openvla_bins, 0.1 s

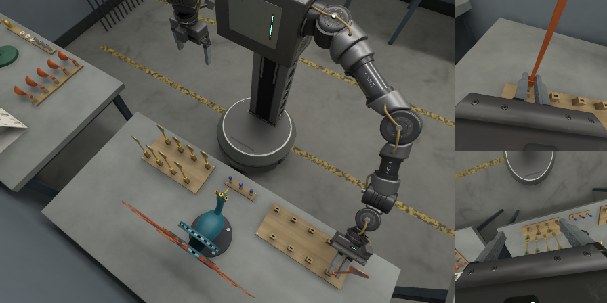R -112 -329 850, 4 44 90, 81 52 -28, 110. L 356 401 849, -47 87 12, -83 -48 27, 13. Base. Camera 1031, -4 -44 -90

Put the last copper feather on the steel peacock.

128 128 128 128 128 128 255 128 128 128 128 128 128 20 128 128 128
